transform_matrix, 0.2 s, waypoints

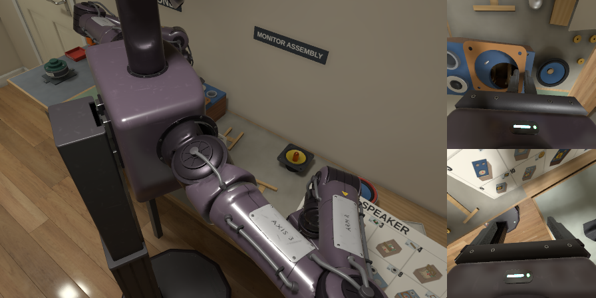R 301 -311 193, 0 0 -100, 0 -100 0, 110. L 272 429 169, 0 -1 -100, -89 -45 0, 10. Base. Camera -76 -562 979, 33 62 -71, 89 -46 2
right matrix: 1.000 0.000 -0.002 0.301 0.000 -1.000 -0.001 -0.311 -0.002 0.001 -1.000 0.193; gripper: 0.110
left matrix: 0.451 -0.893 0.003 0.272 -0.893 -0.451 -0.009 0.429 0.009 0.001 -1.000 0.169; gripper: 0.010
base: 0.000 0.000 0.000

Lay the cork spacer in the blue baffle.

right matrix: 1.000 0.000 -0.001 0.301 0.000 -1.000 0.000 -0.311 -0.001 0.000 -1.000 0.193
left matrix: 0.438 -0.899 0.004 0.248 -0.899 -0.438 -0.001 0.454 0.003 -0.003 -1.000 0.163; gripper: 0.009
